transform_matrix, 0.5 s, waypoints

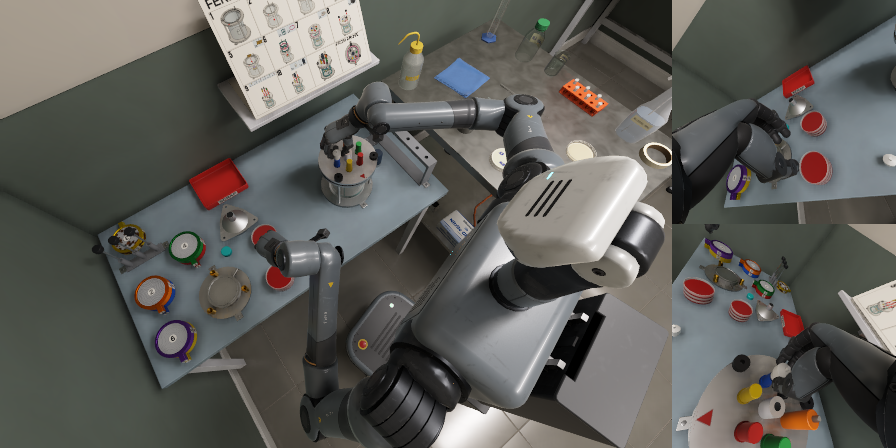R 568 -224 233, 2 1 -100, 71 70 2, 17, tips 17 30 123, 25 65 125, 6 64 124, -14 43 56. L 475 131 244, 1 1 -100, -100 -3 -1, 37, tips 17 -20 124, 26 -73 125, 6 -73 125, -13 -40 66. Base. Camera 180 229 1043, 27 -30 -92, -77 -64 -2
right matrix: -0.701 0.713 0.022 0.568 0.713 0.701 0.011 -0.224 -0.008 0.023 -1.000 0.233; gripper: 0.017; thumb: 0.017 0.030 0.123; index: 0.025 0.065 0.125; middle: 0.006 0.064 0.124; ring: -0.014 0.043 0.056
left matrix: 0.030 -1.000 0.006 0.475 -0.999 -0.030 0.013 0.131 -0.013 -0.007 -1.000 0.244; gripper: 0.037; thumb: 0.017 -0.020 0.124; index: 0.026 -0.073 0.125; middle: 0.006 -0.073 0.125; ring: -0.013 -0.040 0.066
base: 0.000 0.000 0.000

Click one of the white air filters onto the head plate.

right matrix: -0.701 0.713 0.021 0.568 0.713 0.701 0.011 -0.224 -0.007 0.023 -1.000 0.210; gripper: 0.001; thumb: 0.024 0.075 0.099; index: 0.023 0.040 0.115; middle: 0.006 0.042 0.113; ring: -0.013 0.043 0.056
left index: 0.026 -0.074 0.125; ring: -0.013 -0.040 0.067
base: 0.000 0.000 -0.001
